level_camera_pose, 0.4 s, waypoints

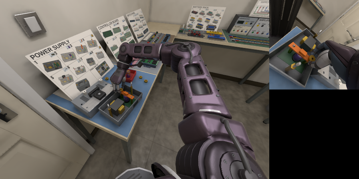R -76 400 389, 0 100 0, -53 0 -85, 19, tips 13 23 105, 20 54 105, 5 54 105, -8 34 55, -18 33 50. Base. Head -31 46. Camera 483, 0 72 70, 100 0 0
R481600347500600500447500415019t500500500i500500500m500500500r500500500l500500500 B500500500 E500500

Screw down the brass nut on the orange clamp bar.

R481600347501600500413501450002t502516496i499493498m500494498r500500496l501500497
